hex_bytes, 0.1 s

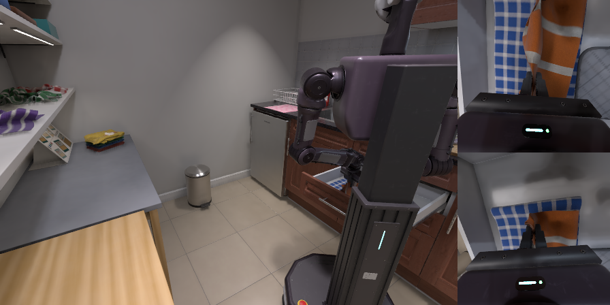R 824 670 1164, 10 97 22, 46 15 -87, 6. L 686 670 1089, 23 93 28, 46 14 -88, 8. Base. Camera 1356, -1 39 92, 100 2 0

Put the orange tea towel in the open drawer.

7F87C68497F28087FDF427EC7C68427F87FA7EFF30800800800
